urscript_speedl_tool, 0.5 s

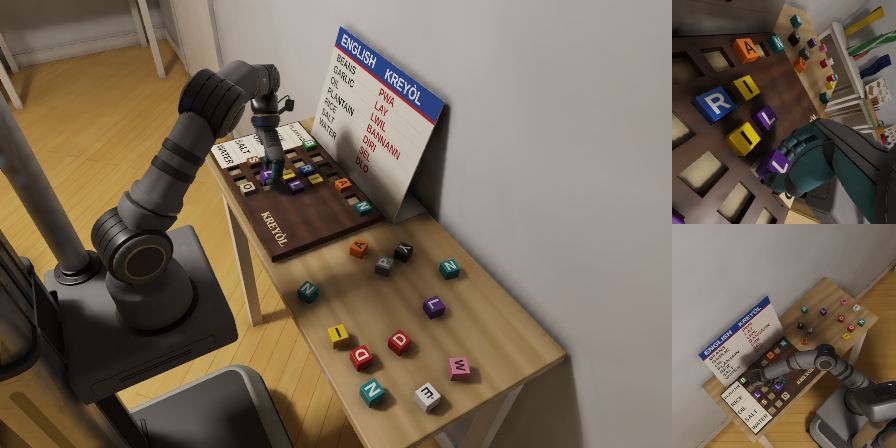R -158 698 896, -29 96 7, 43 19 -88, 26, tips 13 20 104, 18 58 105, 3 58 105. Base. Camera 755, 0 69 72, 100 0 0

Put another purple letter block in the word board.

speedl(in_tool([0.008, 0.008, 0.014, -0.01, 0.01, 0.00]), a=5)
rq_move(220)
set_thumb([0.000, 0.000, 0.000])
set_index([0.000, 0.000, 0.000])
set_middle([0.000, 0.000, 0.000])
set_base([0.000, 0.000, 0.000])
